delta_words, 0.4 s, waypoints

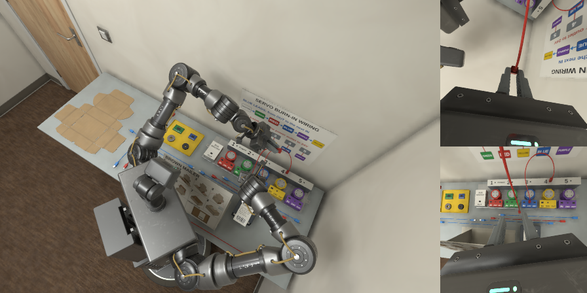R 210 1021 409, 17 82 54, 96 0 -29, 34. L 287 861 468, 78 57 -24, 29 0 96, 14. Base. Camera 1404, 6 88 48, 100 -6 0

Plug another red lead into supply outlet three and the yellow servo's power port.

R left 1 tipaway 0 L left 1 up 152 tipaway 0 close 14 B500500500
